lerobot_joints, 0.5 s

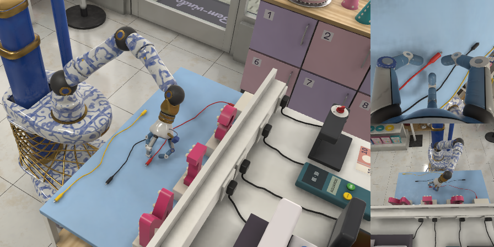R joints -48 50 -70 88 15 64 134, 559 -80 26, 0 -54 -84, -86 -42 28, 40, tips 0 -28 133, 24 14 133, -24 14 132. Torso joints 304. Base. Camera 1065 -895 1225, -30 62 -72, 86 50 8
{"j1.pos": -48.2, "j2.pos": 49.6, "j3.pos": -69.6, "j4.pos": 87.9, "j5.pos": 14.8, "j6.pos": 64.2, "j7.pos": 134.4, "grip.pos": 28, "thumb_x.pos": 0.0, "thumb_y.pos": -27.7, "thumb_z.pos": 132.5, "index_x.pos": 24.0, "index_y.pos": 13.9, "index_z.pos": 132.6, "middle_x.pos": -24.2, "middle_y.pos": 14.0, "middle_z.pos": 132.4, "t1.pos": 303.8, "forward.pos": 0.0, "left.pos": 0.0, "turn_left.pos": 0.0}

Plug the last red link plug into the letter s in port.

{"j1.pos": -48.3, "j2.pos": 49.7, "j3.pos": -69.4, "j4.pos": 89.4, "j5.pos": 15.0, "j6.pos": 62.5, "j7.pos": 134.2, "grip.pos": 21, "thumb_x.pos": 0.0, "thumb_y.pos": -22.7, "thumb_z.pos": 132.5, "index_x.pos": 20.0, "index_y.pos": 10.9, "index_z.pos": 132.6, "middle_x.pos": -20.2, "middle_y.pos": 12.0, "middle_z.pos": 132.4, "t1.pos": 303.7, "forward.pos": 0.1, "left.pos": 0.0, "turn_left.pos": 0.0}
